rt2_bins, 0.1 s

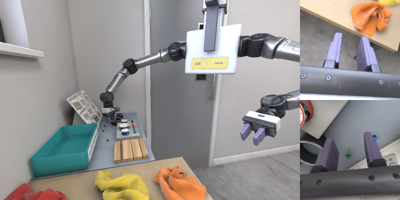R 359 -609 926, -5 7 -100, 99 9 -4, 46. L 481 205 1055, 75 -43 -50, -50 -87 0, 29. Base. Camera 1034 122 1292, -84 -49 -22, -50 87 -1

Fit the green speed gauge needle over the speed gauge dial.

0 125 111 125 124 125 114 141 128 128 128 128 128 128 177 128 128 128
